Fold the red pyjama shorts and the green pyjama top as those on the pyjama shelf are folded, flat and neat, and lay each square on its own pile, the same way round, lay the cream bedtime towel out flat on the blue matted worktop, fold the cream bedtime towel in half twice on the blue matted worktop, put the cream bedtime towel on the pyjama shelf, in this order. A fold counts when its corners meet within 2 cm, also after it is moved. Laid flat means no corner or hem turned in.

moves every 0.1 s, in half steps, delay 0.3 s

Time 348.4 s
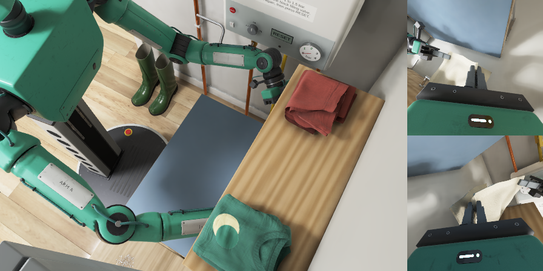C566 R559778333580513558447472580008e428735291 L560773382533557425576531557003e462774463

hold
R497498501
hold
hold
hold
hold
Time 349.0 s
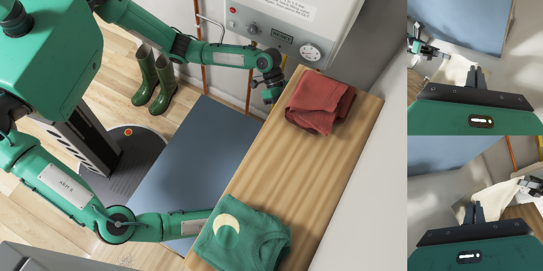C566 R558778333580513558447472580004e428735291 L560773382533557425576531557003e462774463

hold
hold
R496498500
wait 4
R477498507503506507500 L494502501
R454498513505510515500 L492508502
R443498516506512520500 L487510501
R443500516505512522500 L487510501
R447502516505512522500 L489510502
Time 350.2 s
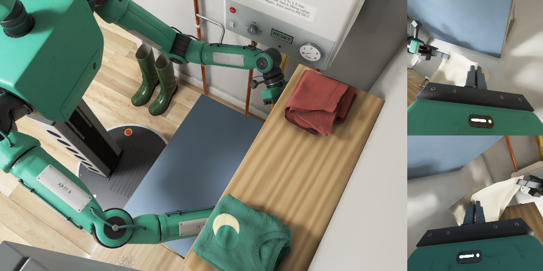C566 R556778334581515556450469581004e426735288 L559774383533557425576531557003e462774463

R449502517506512520500 L492512502
R448500519506510520500 L492512502
R444502517506510520500 L491510504
R445500515506512520500 L489510502
R450500515504512519500 L489510502
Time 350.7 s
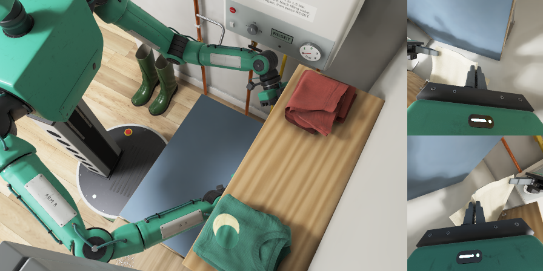C566 R541779338583529548466457584004e416733276 L557777383533557425576530557003e460776464

R467500510501506513500
hold
hold
hold
hold
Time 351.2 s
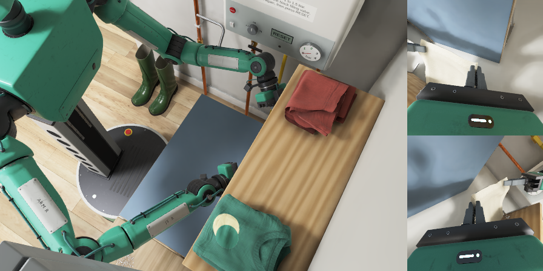C566 R530780341581540543480450584004e410731270 L555779383533557425576530557003e458777465

L497498501
R497496501
R499496502
hold
hold
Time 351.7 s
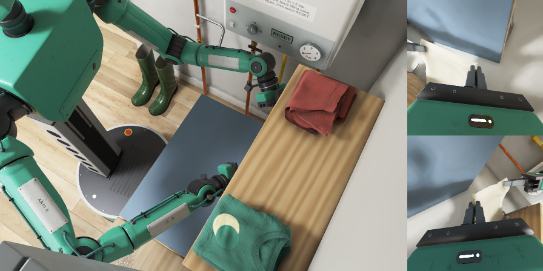C566 R530780341581540543480450584004e410730270 L555779383533557425576530557003e458777465

hold
hold
hold
hold
hold
